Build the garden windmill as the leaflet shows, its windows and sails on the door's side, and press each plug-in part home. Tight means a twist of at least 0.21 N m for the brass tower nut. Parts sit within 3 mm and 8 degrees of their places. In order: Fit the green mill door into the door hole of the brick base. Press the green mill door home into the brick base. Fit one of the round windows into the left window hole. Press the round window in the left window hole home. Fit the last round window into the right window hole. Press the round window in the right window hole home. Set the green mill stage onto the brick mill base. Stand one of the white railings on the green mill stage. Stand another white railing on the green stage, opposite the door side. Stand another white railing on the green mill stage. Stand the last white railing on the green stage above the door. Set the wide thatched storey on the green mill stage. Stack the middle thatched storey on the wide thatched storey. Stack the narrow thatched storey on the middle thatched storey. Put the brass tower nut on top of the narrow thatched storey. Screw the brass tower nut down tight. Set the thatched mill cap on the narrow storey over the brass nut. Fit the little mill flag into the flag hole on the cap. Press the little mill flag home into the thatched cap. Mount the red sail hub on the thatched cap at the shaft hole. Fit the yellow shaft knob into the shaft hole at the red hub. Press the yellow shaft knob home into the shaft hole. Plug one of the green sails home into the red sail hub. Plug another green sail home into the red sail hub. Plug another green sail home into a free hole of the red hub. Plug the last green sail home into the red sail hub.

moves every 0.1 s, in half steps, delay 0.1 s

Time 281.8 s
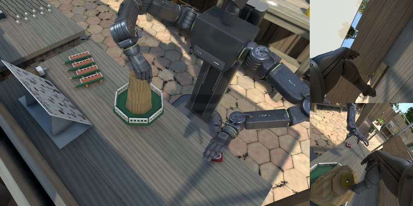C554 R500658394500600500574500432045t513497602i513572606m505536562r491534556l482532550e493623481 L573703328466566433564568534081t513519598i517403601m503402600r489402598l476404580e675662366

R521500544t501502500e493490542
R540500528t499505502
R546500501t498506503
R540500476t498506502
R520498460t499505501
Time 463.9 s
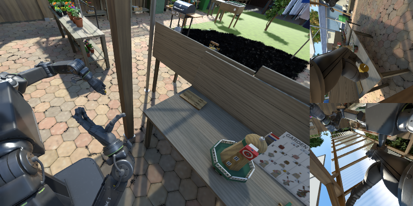C547 R469587316506432573400502509080t513469589i518610590m503611591r490611588l474606569e457656229 L436649400538587533434500575014t512479604i513444605m505462553r492464547l482465542e341636427

B500459500
B500463500
B500467500
B500471500
B500475500
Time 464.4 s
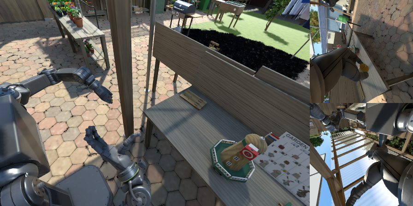C547 R482587300506432573400502509080t513469589i518610590m503611591r490611588l474606569e470656213 L449649383538587533434500575014t512479604i513444605m505462553r492464547l482465542e354636411

B500480500
B500484500
B500488500
B500493500
hold
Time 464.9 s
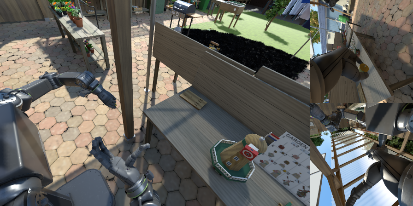C547 R489587292506432573400502509080t513469589i518610590m503611591r490611588l474606569e476655205 L456649376538587533434500575014t512479604i513444605m505462553r492464547l482465542e360636403

B505498497
B512496493
B521493488
B528489483
B536486479
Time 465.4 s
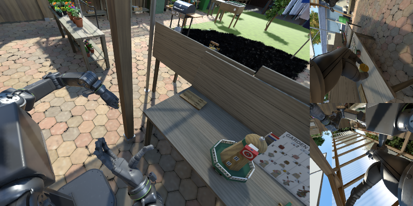C547 R492587292507432573401502511080t513469589i518610590m503611591r490611588l474606569e480655205 L461649376539586532436500577014t512479604i513444605m505462553r492464547l482465542e368636405

B542484475
B548482471
B553480468
B556478467
B558477465
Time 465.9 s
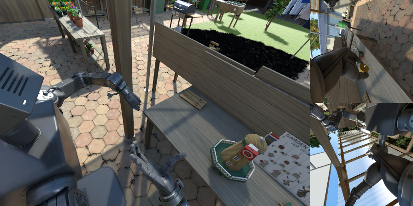C547 R518587288514432572402502521080t513469589i518610590m503611591r490611588l474606569e496655203 L495649375541587528443500582014t512479604i513444605m505462553r492464547l482465542e404636413

B560476464
B561476464
B560477464
B557478465
B554479467
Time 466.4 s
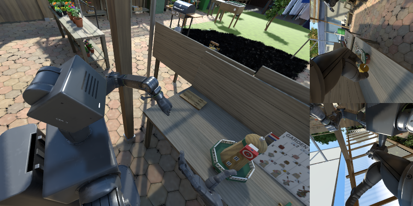C547 R551587280523432569406502533080t513469589i518610590m503611591r490611588l474606569e518656198 L540649369544587523455500589014t512479604i513444605m505462553r492464547l482465542e454636419

B550481470
B546483473
B540485477
B533488481
B525491485
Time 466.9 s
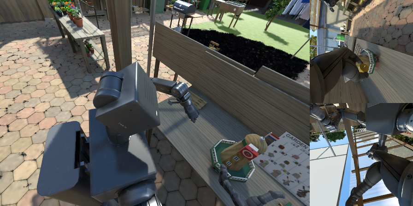C547 R577587270531432566410502543080t513469589i518610590m503611591r490611588l474606569e535656193 L575649360547587518464500593014t512479604i513444605m505462553r492464547l482465542e494636419

B517494489
B508496494
hold
hold
hold
